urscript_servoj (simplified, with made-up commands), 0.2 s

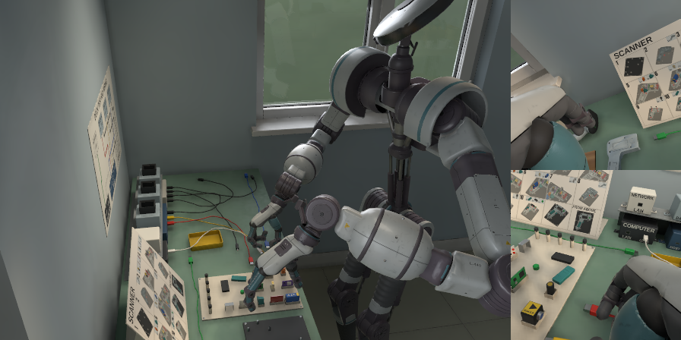R joints -19 43 -19 128 5 -49 72, 366 -202 775, 7 40 -91, 96 -29 -5, 13, tips 24 35 133, 26 82 136, 9 55 93. L joints 42 57 -38 123 41 -81 48, 604 274 1052, 0 0 -100, -100 0 0, 119, tips 21 14 152, 30 -130 154, 6 -130 154. Torso joints 569. Base. Camera 1070 1058 1911, -40 -78 -49, -89 46 1
right: servoj([-0.3388, 0.7522, -0.3332, 2.2313, 0.0862, -0.8605, 1.2489])
right: rq_move(227)
right: set_thumb([0.024, 0.035, 0.133])
right: set_index([0.026, 0.082, 0.136])
right: set_middle([0.009, 0.055, 0.093])
left: servoj([0.7299, 0.9949, -0.6634, 2.1434, 0.7070, -1.4118, 0.8414])
left: rq_move(0)
left: set_thumb([0.021, 0.014, 0.152])
left: set_index([0.030, -0.130, 0.154])
left: set_middle([0.006, -0.130, 0.154])
set_torso([0.569])
set_base([0.000, 0.000, 0.0000])

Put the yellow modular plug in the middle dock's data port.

right: servoj([-0.3124, 0.7313, -0.3923, 2.1836, 0.0812, -0.7959, 1.2005])
right: set_thumb([0.023, 0.035, 0.133])
set_base([0.000, 0.000, -0.0003])
